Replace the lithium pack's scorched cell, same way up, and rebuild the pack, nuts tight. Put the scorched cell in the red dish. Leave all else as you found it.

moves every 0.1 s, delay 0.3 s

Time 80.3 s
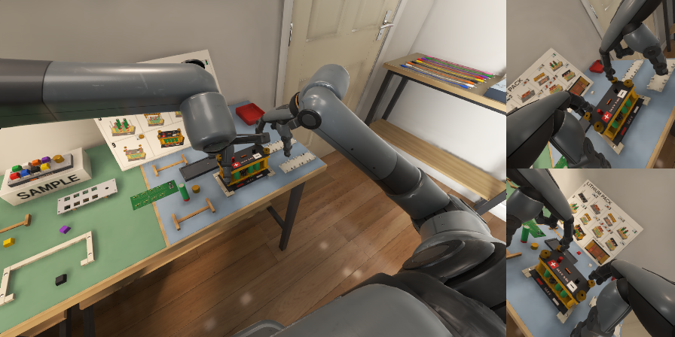C547 R514593364499600501429498570086t517498624i528598625m506601625r487540567e596590300 L484593344499600501515502401084t517502624i528404625m506398625r487460566e413520276

R495502502499506500500t500512500i499488500m500488500 L501501505500516500500t500490500i499512500m500512500
R495502502500505500500t500507500i499488500m500488500 L500501505500516500500i499510500m500512500
R497500501501503501500i499490500m500488500 L500501504499515500500t500497500i500505500m500512500
Rt500502500i500495500m500495500 L501500503500513500500i500503500m500505500
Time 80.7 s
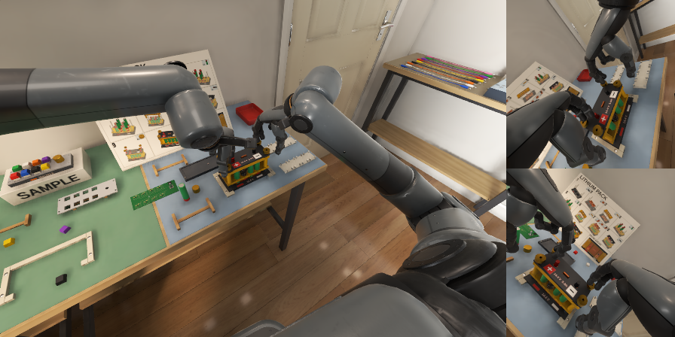C547 R512594364499600500435499576055t517514623i527584625m506586625r487540567e594591302 L484594346499600502490502400053t517486624i527420625m506413625r487460566e409523275

R500500500500501500500i500496500m500495500 L501500502500508500500t499498500m500506500
Rt500503500 L500500501500504500500t499497500
Rt500503500i500497500 Lt500497499i500502499m500503499
Rt501514498i499492499m500493498r500500497 Lt500498500i500501500m500501500
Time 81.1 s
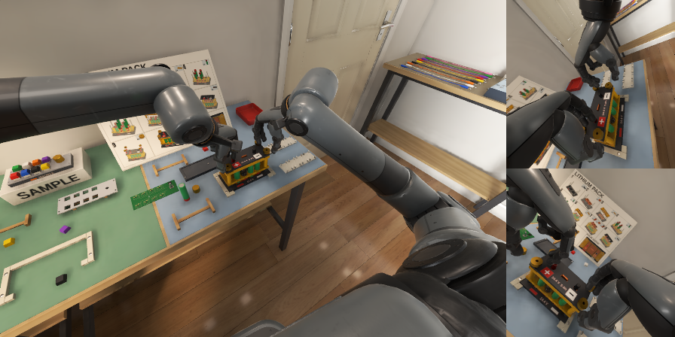C547 R511594365498600501438498579038t517519623i526573625m506574625r487540567e593591302 L485594348499600502470501405039t517481624i526427625m506425625r487460566e406527274

R500500499t500502500i500499500m500498500r500499500 Lt500498500i500501500m500502500
Rt500498500i500502500m500501500 Lt500494499i500503500m500504499r500500498
Rr500500501 Lt500499500i500499500m500499500r500500501
Lt500501500m500498500r500500501
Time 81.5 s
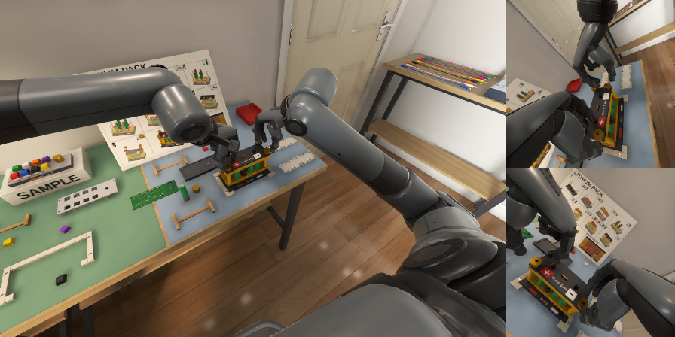C547 R511594365498600501439498579025t517527623i525567624m506569624r487540565e593591302 L485594348499600502468501405034t517479623i526429624m506428625r487460566e405528274

Ri500501500
hold
R500501500 L500501500
R500506501 L500506500
R500511501 L500511500500500499500e502501502
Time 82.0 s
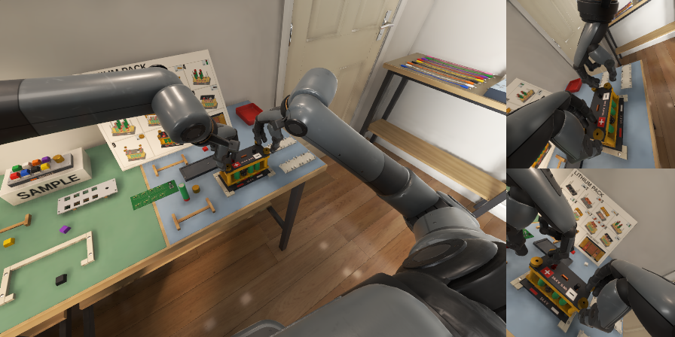C547 R511594364498600501439498579033t517522623i526571625m506571624r487540566e593591302 L485594348499600502468501405033t517477623i526428624m506428624r487460567e405528274

R500512501 L500512501e502501502
R500510500 L501509501e501503502
R500507499 L500506500
hold
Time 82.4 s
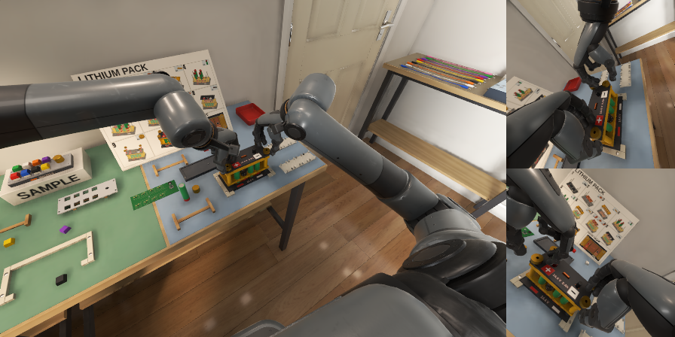C547 R511597365498600501439498579033t517522623i526571625m506571624r487540566e594592301 L485597348499600502468501405033t517478623i526428624m506428624r487460567e406528274

R500501500499499500500
hold
Rm500501501
hold
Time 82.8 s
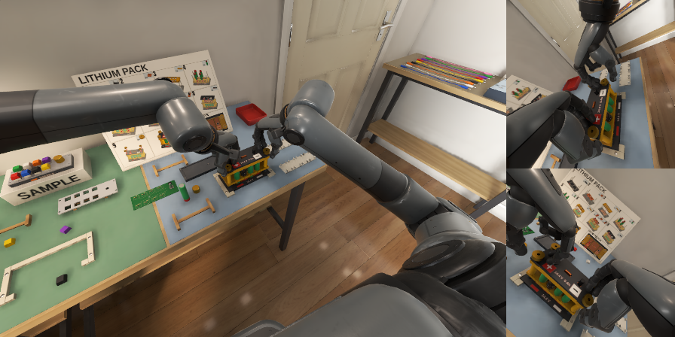C547 R511600365498600501438498579033t517522623i526571625m506571624r487540566e594593300 L485599349499600502468501405033t517478623i526428624m506428624r487460567e406529275

Ri500499500m500500501 Lt500499500m500501500
Rt500504500i500495500m500495500 Lt500496500i500504500m500505500
L500500500
Ri500495500m500495500 Lt500496500i500504500m500505500
